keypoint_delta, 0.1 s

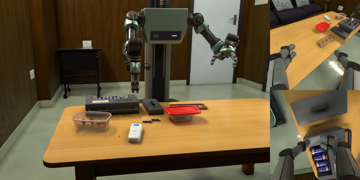R 2 312 1269, 0 100 0, -5 0 -100, 26, tips 0 -22 145, 12 21 147, -12 21 147. L 515 196 1410, -44 56 -70, -85 0 53, 106, tips 0 62 145, 12 -61 147, -12 -61 147. Base. Camera 420, 0 24 97, 100 0 0

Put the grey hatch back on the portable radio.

R524505496518500501483500500t500500500i500500500m500500500 L500500500496500502504500498t500500500i500501499m500500500 B500500500
